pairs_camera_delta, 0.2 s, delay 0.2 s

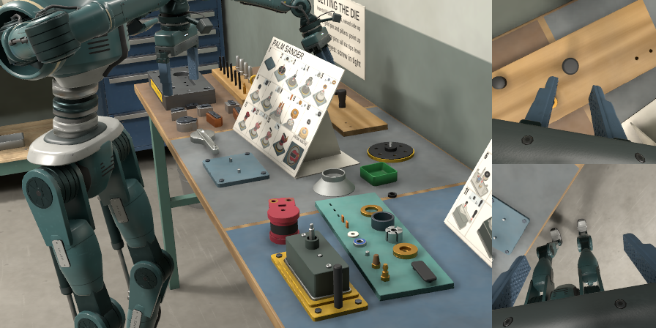R -143 -181 1746, 6 92 39, -41 38 -83, 110. L 258 -293 2430, 44 88 20, -38 38 -84, 38. Base. Camera 832, -6 -92 -39

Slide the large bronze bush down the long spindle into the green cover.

R: position x=+0 y=+1 z=-1 rotation rx=+0.1 ry=+0.0 rz=+0.0 | L: position x=+0 y=+0 z=-1 rotation rx=+0.4 ry=+0.1 rz=-0.3 | base forward=-16 left=+17 turn_left=+0.5
